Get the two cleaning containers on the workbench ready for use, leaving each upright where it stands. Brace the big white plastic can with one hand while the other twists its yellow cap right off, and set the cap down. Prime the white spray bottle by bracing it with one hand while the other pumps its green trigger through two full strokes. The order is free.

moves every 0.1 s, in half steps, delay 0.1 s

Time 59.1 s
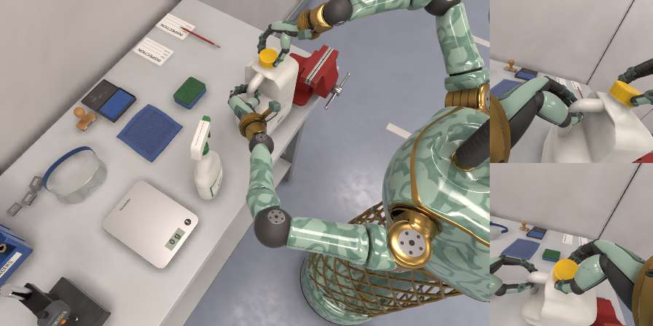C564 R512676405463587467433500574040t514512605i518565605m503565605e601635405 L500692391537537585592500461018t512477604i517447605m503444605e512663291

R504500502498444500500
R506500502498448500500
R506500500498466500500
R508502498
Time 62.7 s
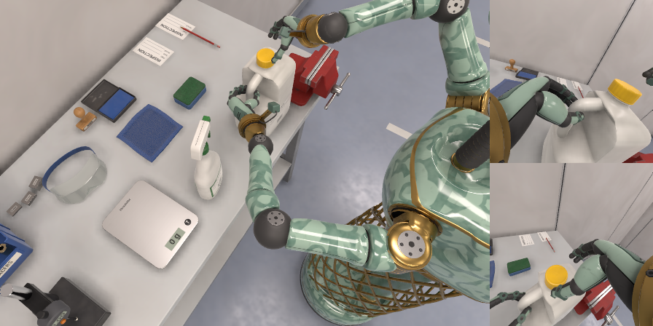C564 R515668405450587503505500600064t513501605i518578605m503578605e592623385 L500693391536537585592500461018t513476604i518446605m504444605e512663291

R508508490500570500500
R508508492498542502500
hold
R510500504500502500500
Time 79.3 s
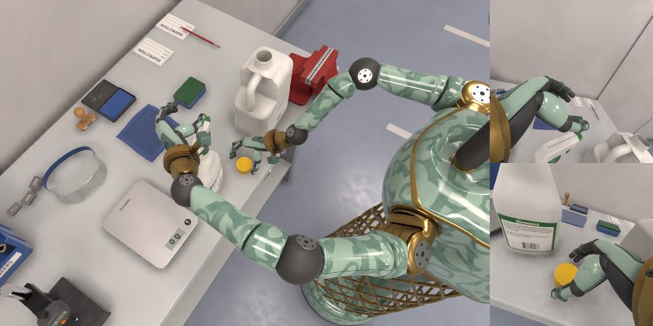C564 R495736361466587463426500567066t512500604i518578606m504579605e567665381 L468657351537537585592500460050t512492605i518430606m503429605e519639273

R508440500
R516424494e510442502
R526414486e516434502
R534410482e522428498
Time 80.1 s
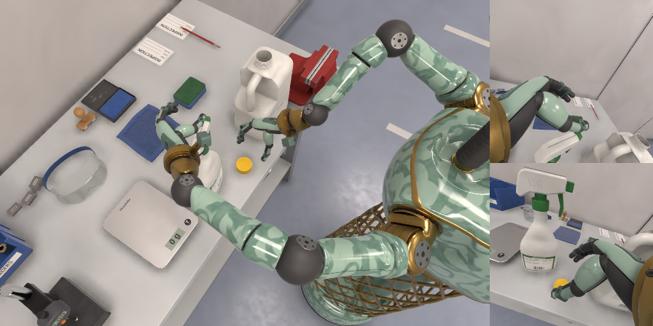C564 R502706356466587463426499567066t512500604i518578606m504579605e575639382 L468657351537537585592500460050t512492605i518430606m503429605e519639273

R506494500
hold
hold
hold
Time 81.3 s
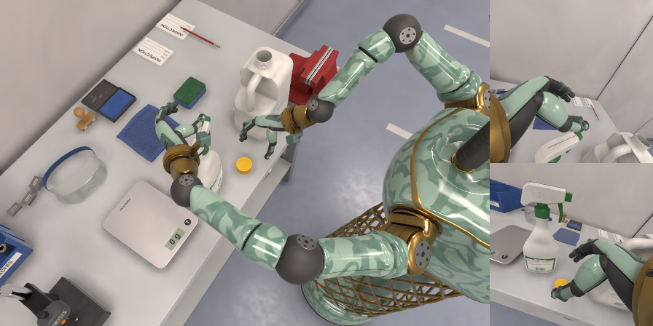C564 R503702356466587463426500567066t512500604i518578606m504579605e576636382 L468657351537537585592500460050t512492605i518430606m503429605e519639273

hold
hold
hold
hold
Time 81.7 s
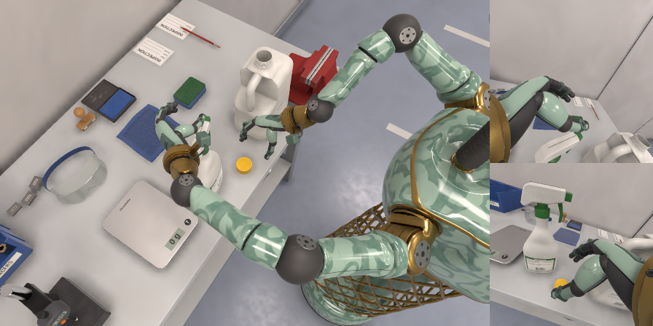C564 R503702356466587463426500567066t512500604i518578606m504579605e576636382 L468657351537537585592500460050t512492605i518430606m503429605e519639273

done
